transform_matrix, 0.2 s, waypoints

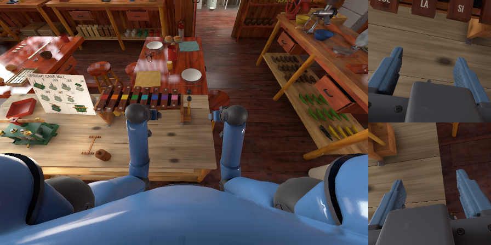R 487 -184 1059, 56 2 -83, 2 -100 0, 75. L 495 175 1056, 55 -1 -83, 0 -100 1, 75. Base. Head 0 57. Camera 100 0 1604, 54 0 -84, 0 -100 0
right matrix: 0.828 0.025 0.561 0.487 0.018 -1.000 0.018 -0.184 0.561 -0.004 -0.828 1.059; gripper: 0.075
left matrix: 0.833 -0.004 0.553 0.495 -0.001 -1.000 -0.007 0.175 0.553 0.005 -0.833 1.056; gripper: 0.075
base: 0.000 0.000 0.000
head: 0.001 1.002

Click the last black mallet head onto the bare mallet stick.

done
